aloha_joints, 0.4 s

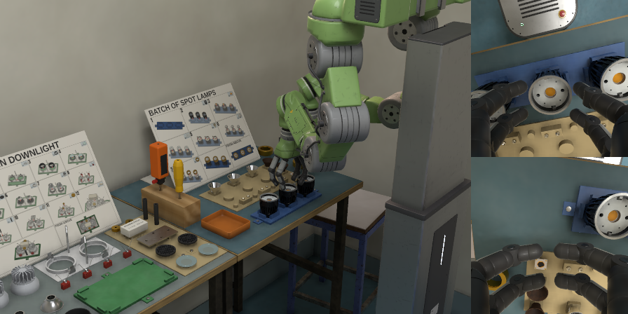R joints -5 -39 74 65 137 124 43, 404 -172 94, -1 0 -100, -14 99 0, 11, tips 18 -14 131, 18 13 130, -18 13 130, -18 -13 130. L joints -36 -32 61 73 46 -128 -23, 348 1 87, 0 0 -100, 25 97 0, 52, tips 18 34 147, 18 -34 147, -18 -34 146, -18 34 147. Torso joints 794. Base. Camera -807 1560 995, 61 -69 -39, -75 -66 0
[-0.631, -0.557, 1.071, 1.270, 0.796, -2.232, -0.396, 0.41, 0.018, 0.034, 0.147, 0.018, -0.034, 0.147, -0.018, -0.034, 0.146, -0.018, 0.034, 0.147, -0.080, -0.682, 1.287, 1.126, 2.390, 2.160, 0.754, 0.08, 0.018, -0.014, 0.131, 0.018, 0.013, 0.130, -0.018, 0.013, 0.130, -0.018, -0.013, 0.130, 0.794, 0.000, 0.000, 0.000]

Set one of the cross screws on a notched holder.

[-0.469, -0.556, 1.185, 1.229, 0.878, -2.355, -0.331, 0.41, 0.018, 0.034, 0.147, 0.018, -0.035, 0.147, -0.018, -0.035, 0.147, -0.018, 0.034, 0.147, -0.166, -0.445, 1.107, 0.946, 2.498, 1.963, 0.605, 0.10, 0.018, -0.015, 0.131, 0.018, 0.014, 0.131, -0.018, 0.014, 0.131, -0.018, -0.015, 0.131, 0.794, 0.000, 0.000, 0.000]
